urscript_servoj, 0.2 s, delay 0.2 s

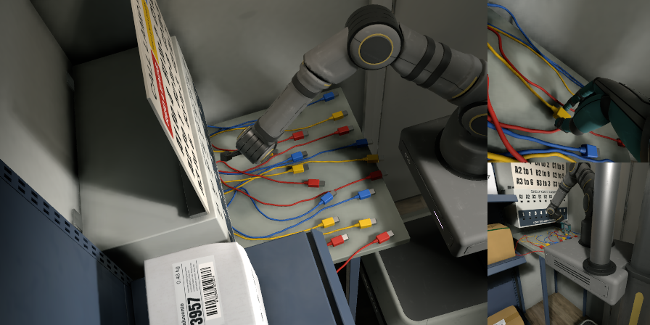R joints 31 49 24 92 -63 67 137, 468 -199 858, 0 -1 -100, -35 -94 1, 7, tips 13 26 105, 13 55 105, 5 36 62. Torso joints 579. Base. Camera 509 484 1883, 2 -55 -84, -96 23 -17
servoj([0.5379, 0.8607, 0.4183, 1.6075, -1.0947, 1.1709, 2.3865])
rq_move(233)
set_thumb([0.013, 0.026, 0.105])
set_index([0.013, 0.055, 0.105])
set_middle([0.005, 0.036, 0.062])
set_torso([0.579])
set_base([0.000, 0.000, 0.0000])

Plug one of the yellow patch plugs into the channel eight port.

servoj([0.5350, 0.8681, 0.4154, 1.6047, -1.0974, 1.1664, 2.3906])
rq_move(255)
set_thumb([0.014, 0.032, 0.103])
set_index([0.014, 0.049, 0.103])
set_base([0.000, 0.000, 0.0002])
